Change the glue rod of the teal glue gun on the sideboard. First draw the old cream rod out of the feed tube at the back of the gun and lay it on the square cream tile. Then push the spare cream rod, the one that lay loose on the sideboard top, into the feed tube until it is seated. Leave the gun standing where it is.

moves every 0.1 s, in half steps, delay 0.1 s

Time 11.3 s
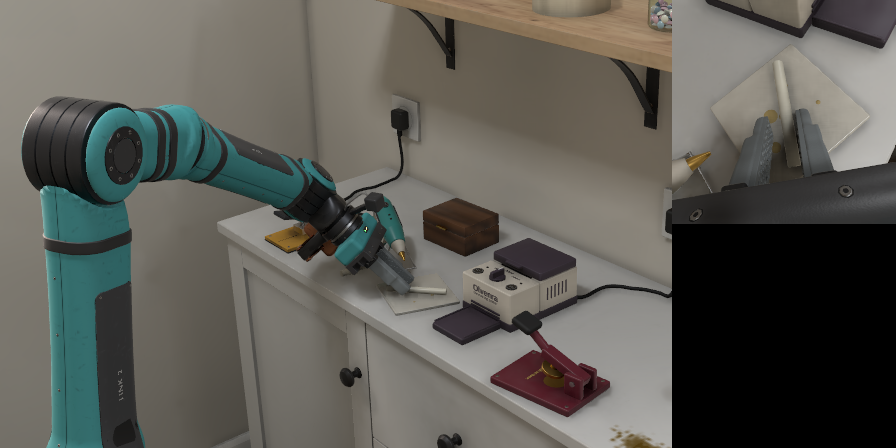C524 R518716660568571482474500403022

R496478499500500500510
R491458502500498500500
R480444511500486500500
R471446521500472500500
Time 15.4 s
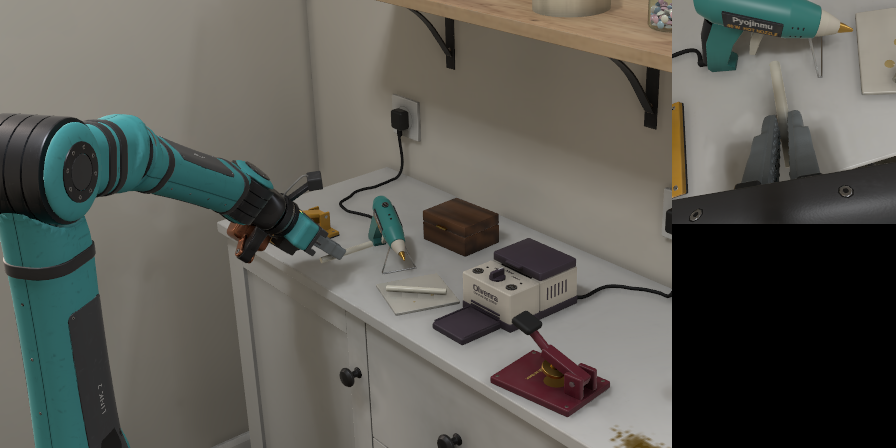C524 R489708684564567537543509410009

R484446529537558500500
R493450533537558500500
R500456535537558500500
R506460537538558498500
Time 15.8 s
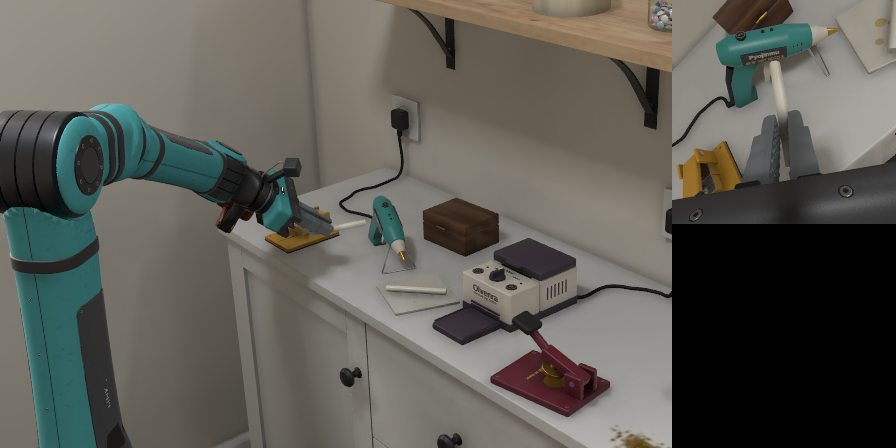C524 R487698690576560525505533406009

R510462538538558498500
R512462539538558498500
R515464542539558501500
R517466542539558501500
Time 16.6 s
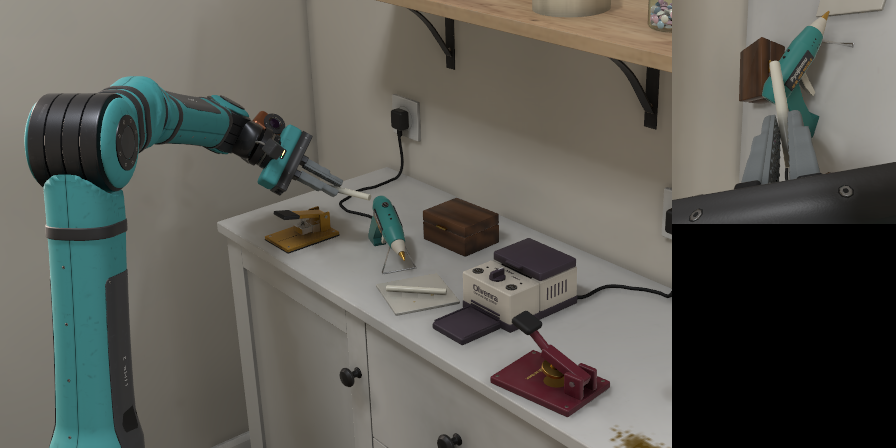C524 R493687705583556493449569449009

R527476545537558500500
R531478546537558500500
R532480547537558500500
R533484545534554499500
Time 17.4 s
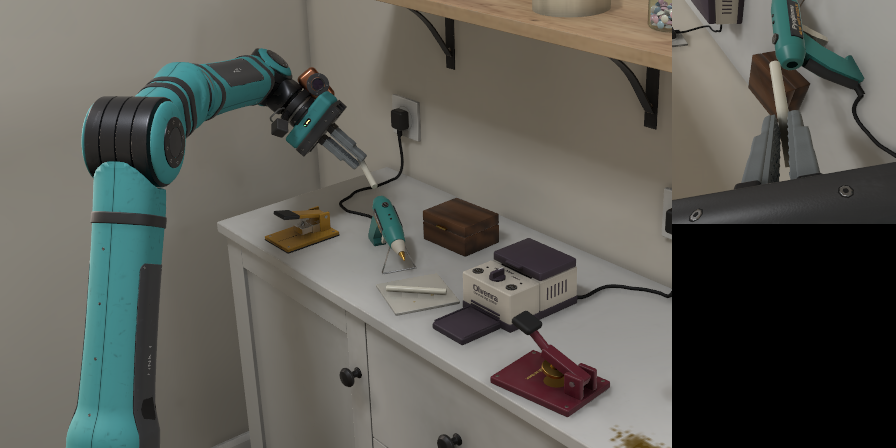C524 R503683720570564468437576515009

hold
hold
hold
hold
R499508502
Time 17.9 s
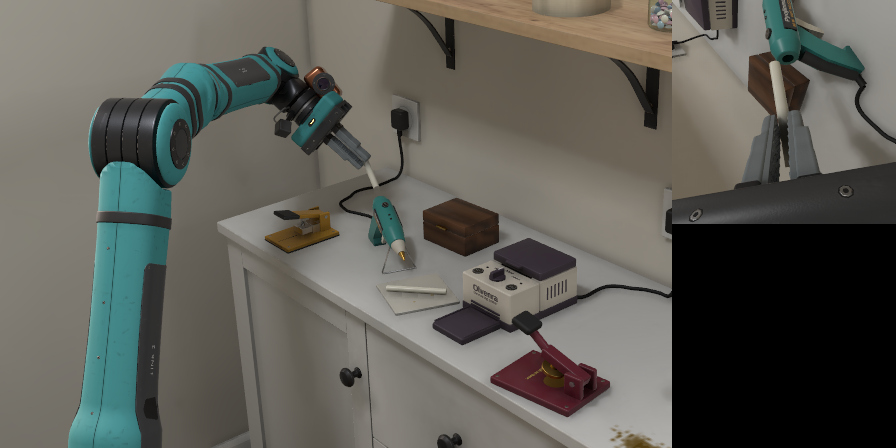C524 R504683721569565467438576519009

R501518504
R501524504
R502520499
R502512492
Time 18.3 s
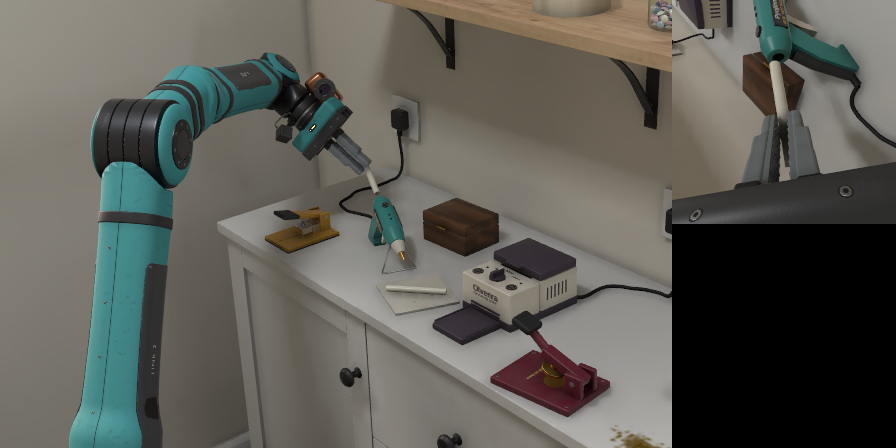C524 R504687722569565467438576519009

R503506490
hold
hold
hold
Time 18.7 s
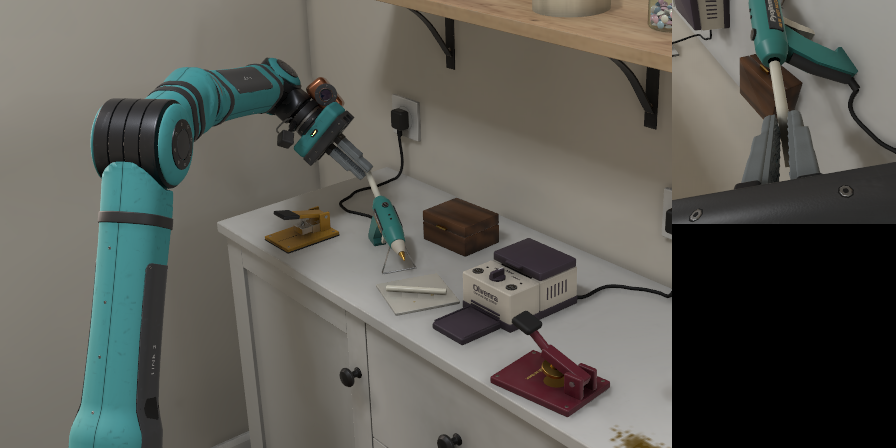C524 R505689721569565467438576519009

R502498494
R503500490
R502502486
R502502486
R501500488
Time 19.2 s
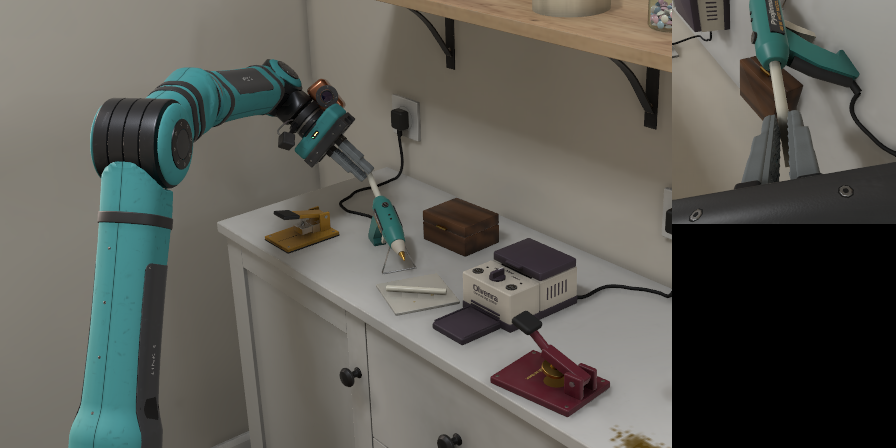C524 R505689719569565467438576519009

hold
hold
R499498498
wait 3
R502502486
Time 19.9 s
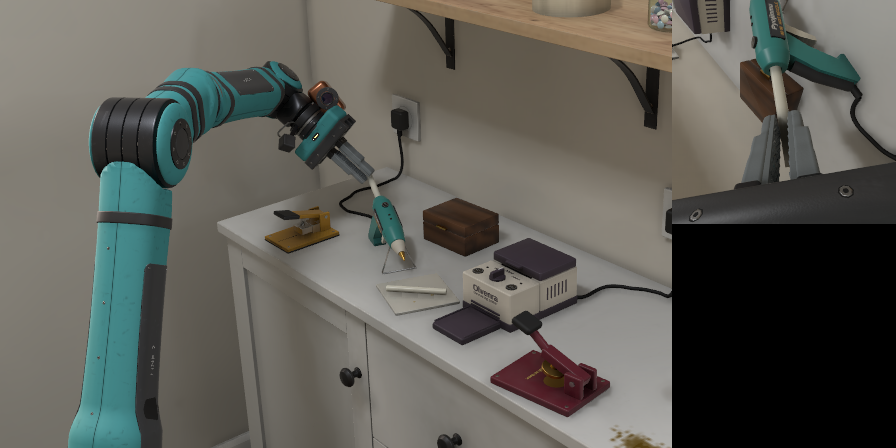C524 R506690719569565467438576519009

R506508473
R509512461
R510514459
R508512465499500502500
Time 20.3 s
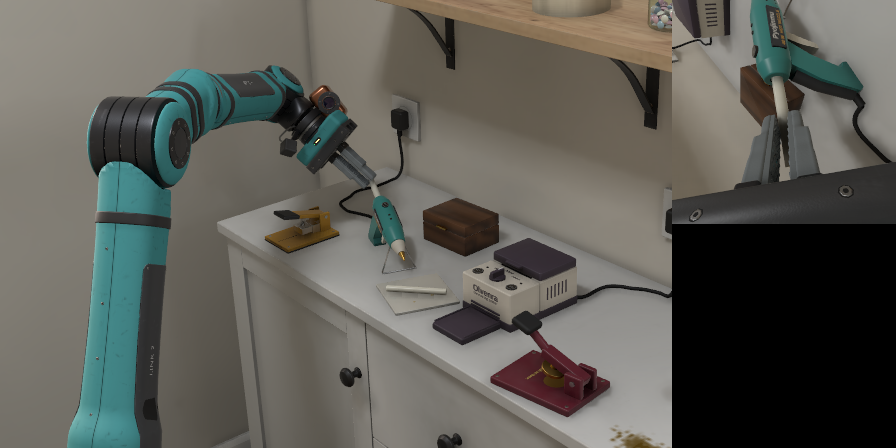C524 R507691714569565467438576519009

R508510473
R505506481
R502502484
R501500488
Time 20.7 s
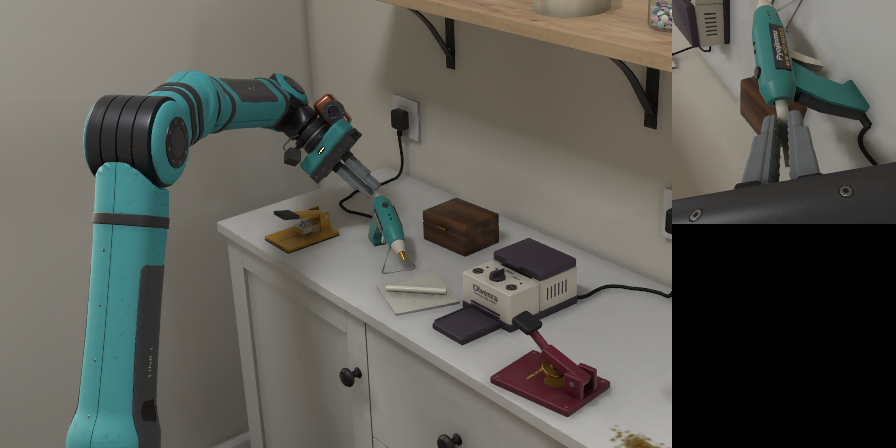C524 R508694710568565467437576518009

hold
hold
hold
R499496498500500500515
hold
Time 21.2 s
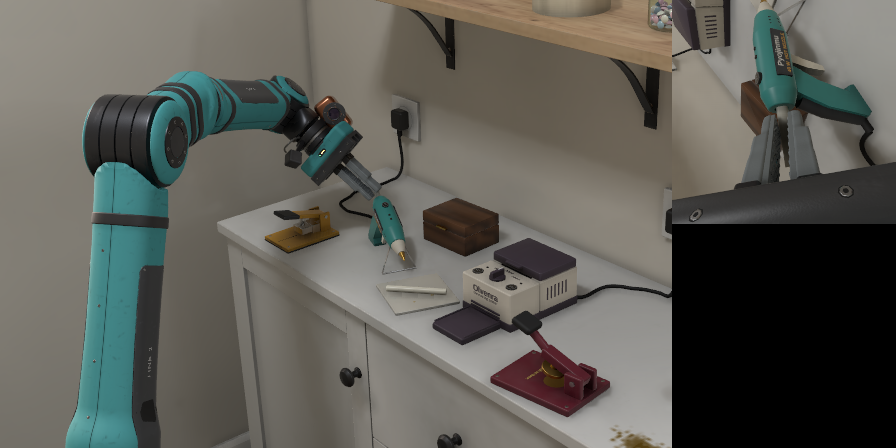C524 R508694709568565467437576518009

hold
hold
R494492500500500500526
R482480505
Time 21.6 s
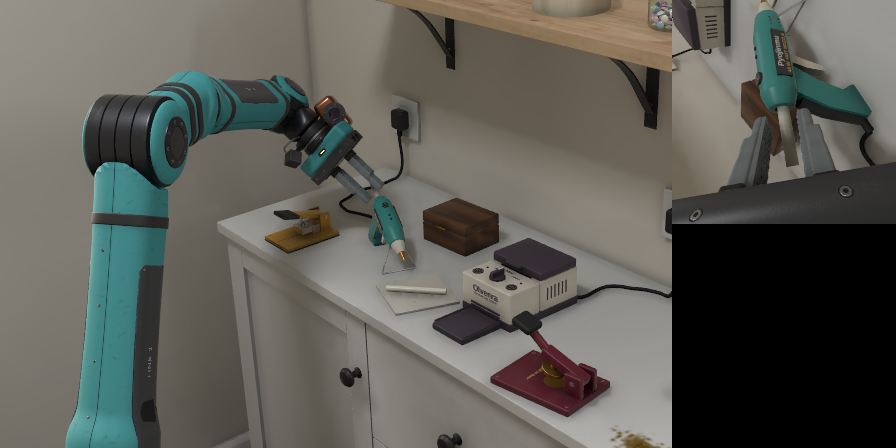C524 R508694709568565467437576518035

R467460514
R453438520
R445422524
R443414523
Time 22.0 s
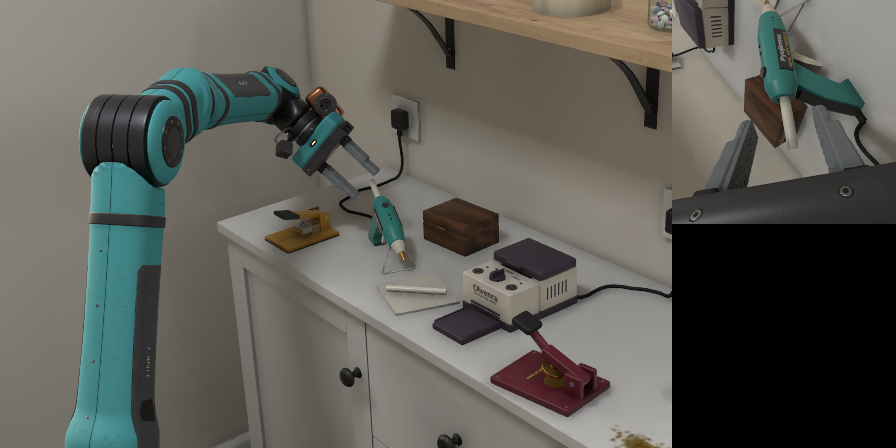C524 R502687712568565467437576518050

R453414520
R463422514
R472434511
R481450507
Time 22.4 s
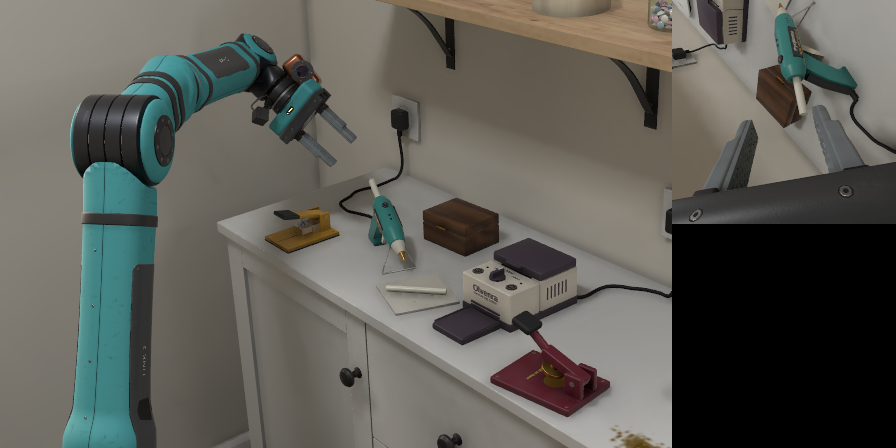C524 R494674716568565467437575518050

R489466503
R494480500
hold
hold
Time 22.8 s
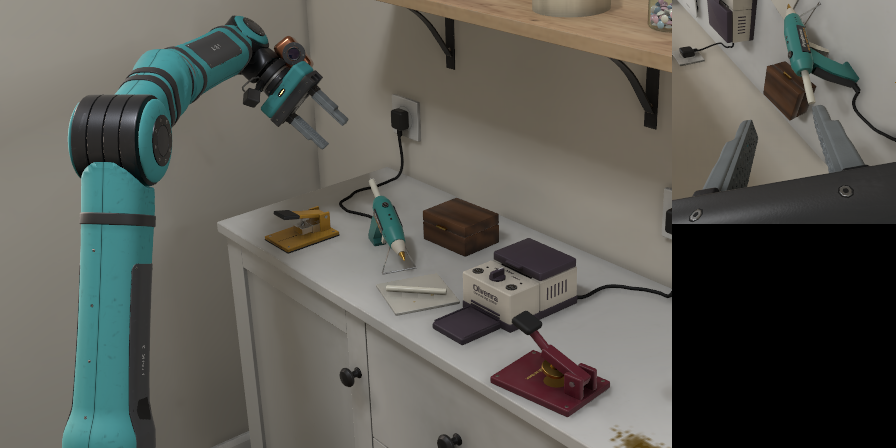C524 R492667717568565467437575518050

hold
hold
hold
hold
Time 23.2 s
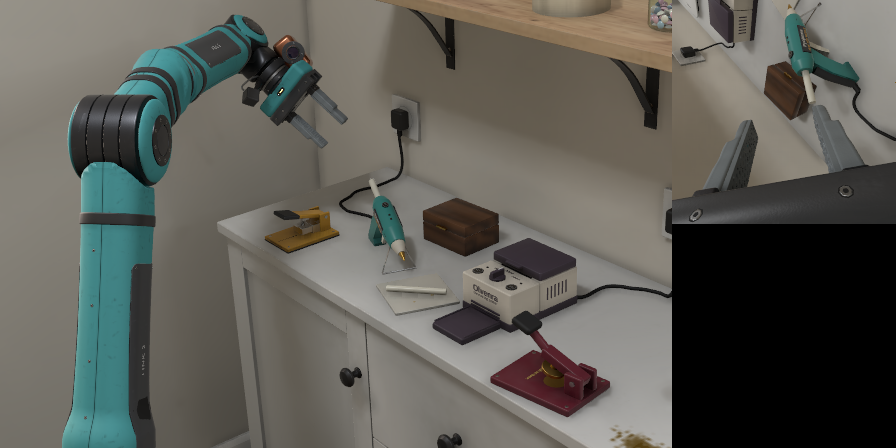C524 R492667717568565467437576518050

hold
hold
hold
hold
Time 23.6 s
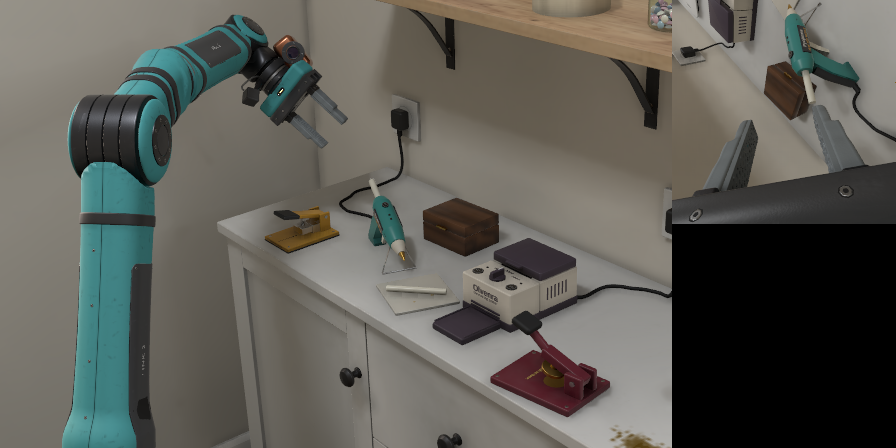C524 R492667717568565467437576518050

done
